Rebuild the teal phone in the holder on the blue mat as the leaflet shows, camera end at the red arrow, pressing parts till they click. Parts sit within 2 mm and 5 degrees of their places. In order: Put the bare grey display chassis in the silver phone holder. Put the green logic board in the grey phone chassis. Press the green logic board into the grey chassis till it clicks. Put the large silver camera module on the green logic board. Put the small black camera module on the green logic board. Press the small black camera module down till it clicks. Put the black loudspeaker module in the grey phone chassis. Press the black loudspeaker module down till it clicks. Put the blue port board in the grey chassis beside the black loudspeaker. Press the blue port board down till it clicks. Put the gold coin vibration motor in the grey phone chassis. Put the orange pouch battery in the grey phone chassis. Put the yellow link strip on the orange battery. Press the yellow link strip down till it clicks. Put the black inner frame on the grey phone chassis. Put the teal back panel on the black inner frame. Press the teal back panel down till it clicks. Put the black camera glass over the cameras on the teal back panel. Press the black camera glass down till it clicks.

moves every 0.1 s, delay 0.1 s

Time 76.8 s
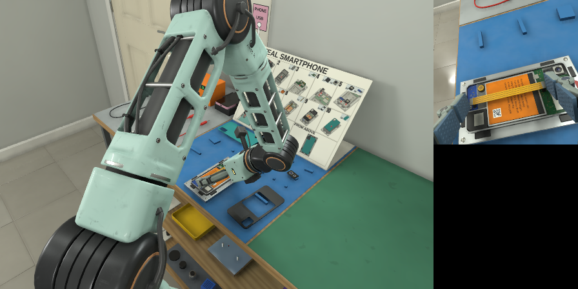C537 R499652419448568551571502570109e498527365

hold
hold
R500501500
hold
R500501501
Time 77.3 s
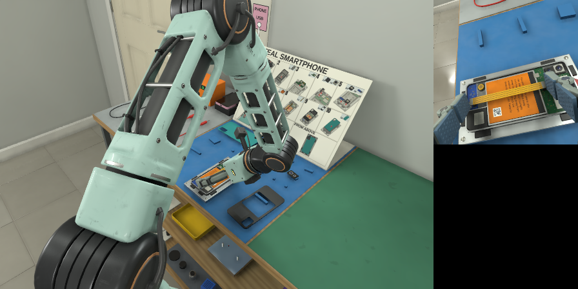C537 R499652418448569551571502570109e498527365

hold
hold
hold
R500500499501500501514
R500500500501500501506
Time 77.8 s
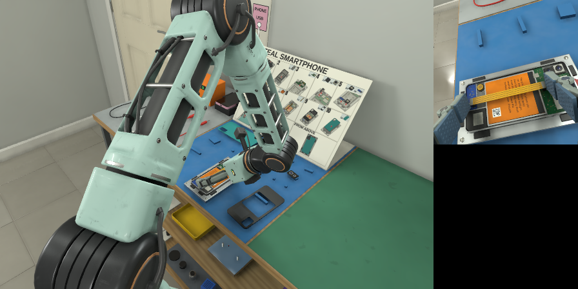C537 R499652419448569551571502570109e498527365

R501500500500500500500
R500500500
hold
hold
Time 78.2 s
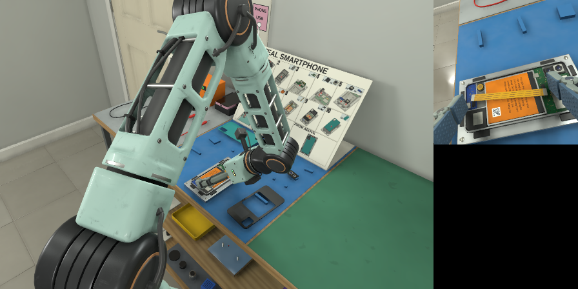C537 R499652419448568551571502570115e499528365

hold
R500494500
R500490500
R500492500
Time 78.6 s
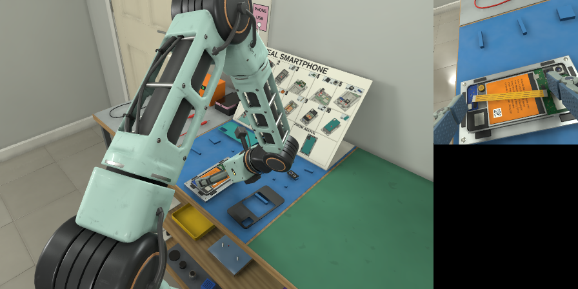C537 R499651419448568552571502570115e498527365

R500497501500500500460
R500500501501500500460
R500501500501500500460
R500501500500500499460
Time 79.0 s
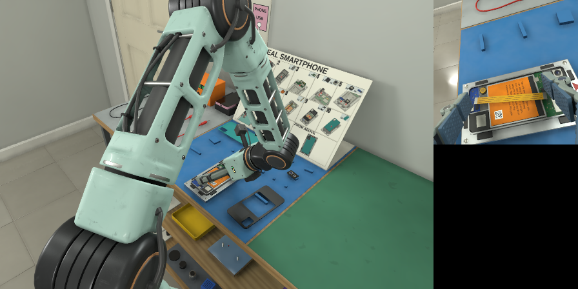C537 R499650419448568552571501570096e498525364

R500501500500500499460
R500500500500500500460
R500500500500500500460
R500500500501500500460
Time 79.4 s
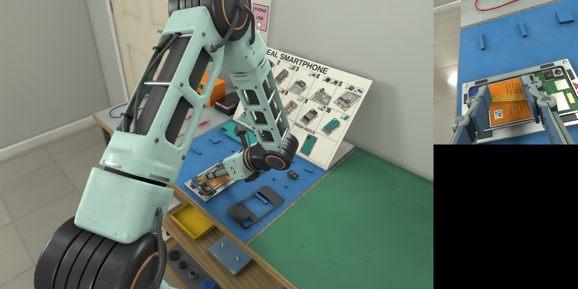C537 R499650419448568552572501570039e498525364

R499500500501499500468
R500501500
R500501500
R500502500
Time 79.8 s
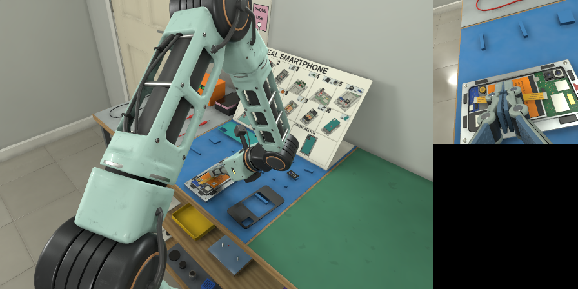C537 R499650419448568552571500571000e498526364

R500503500
R500504500
R500504500
R500503500
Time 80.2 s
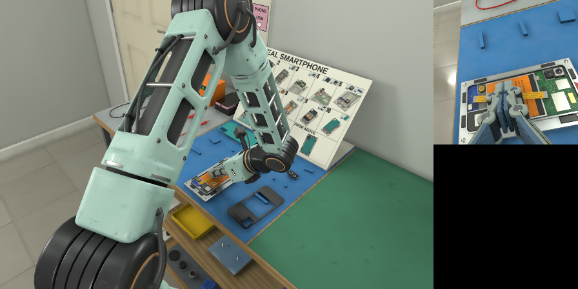C537 R499651419448568552571500571000e498526365

hold
hold
R500499500
R500496500500501499540
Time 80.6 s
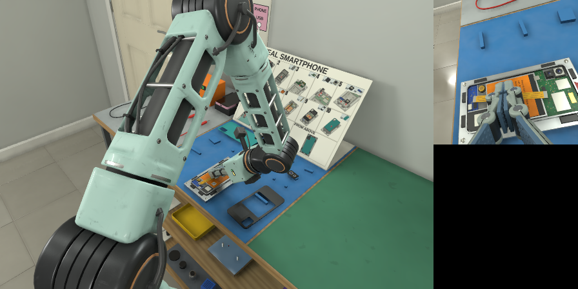C537 R499651419448567552571500571000e499527365

R500494500500500500540
R500493500500500500540
R501496500500500500540
R500499500500500500540
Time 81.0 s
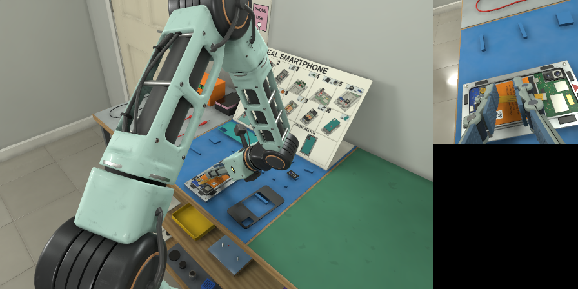C537 R499649419449568553571500570032e498525364

R500501500500500500540
R500500500500500500540
hold
hold
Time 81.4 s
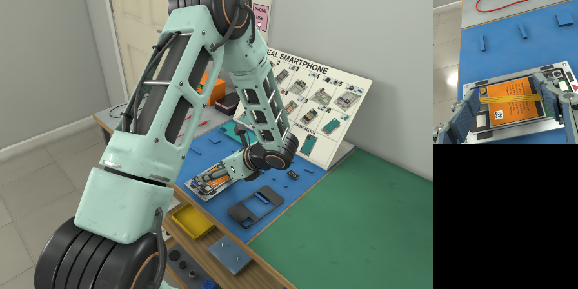C537 R499649419448568553571500570089e498525364

hold
hold
R499502500499505500500
R499503501498510499500
R498503501498511498500
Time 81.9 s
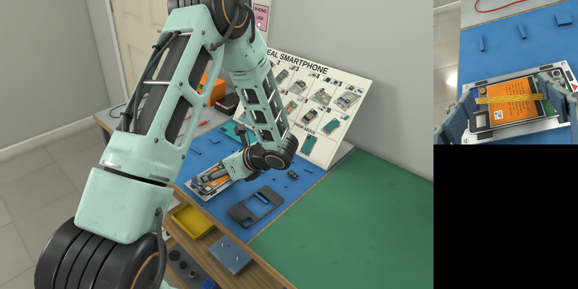C537 R499649419450568554573500568093e497524363

R498504501498511498500e489495500
R499504500499508499500
R500503500500504500500
R500503500
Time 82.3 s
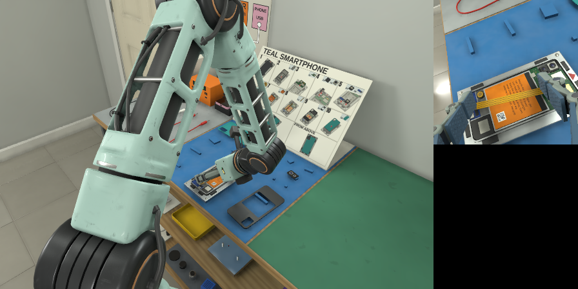C537 R499651419460570559583500556093e494522363

R500504500
hold
hold
R500502500499497500500
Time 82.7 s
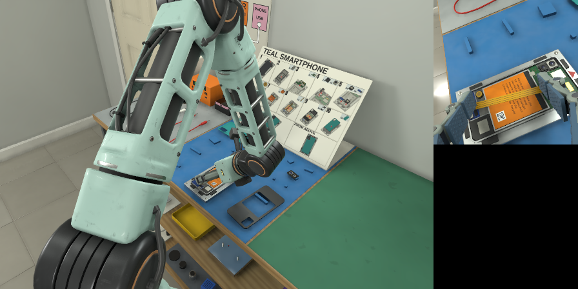C537 R499652419461570560583500555093e494523363

R500502500499494500500
R500502501500493500500
R500502501500492500500
R500502501500491500500
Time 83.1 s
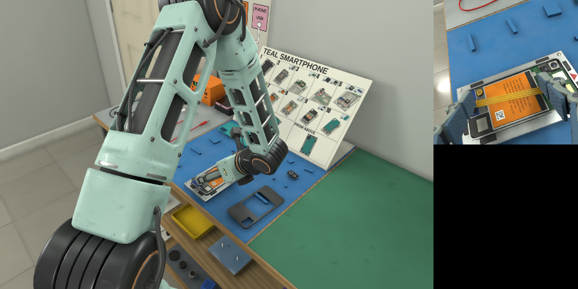C537 R499652419457570557580500560093e495523364

R501502500499492500500
hold
R502501499500499499500
hold
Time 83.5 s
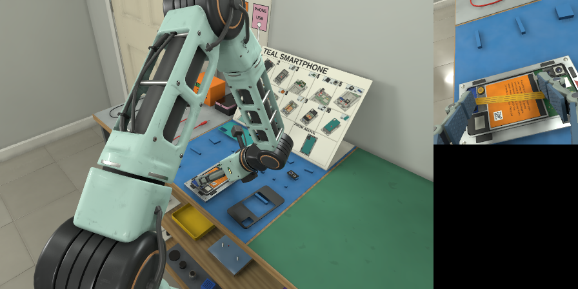C537 R499652419451570552573501568093e496525365

hold
hold
R501493501
R502487502500502500460
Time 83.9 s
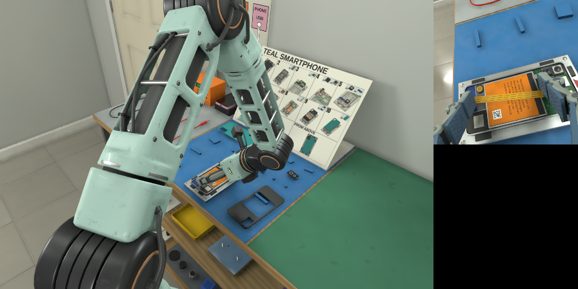C537 R499652419452570552573500568093e496525365

R503488502499508499460
R503492503497514498460
R501495503496517497460
R501496502496518497460
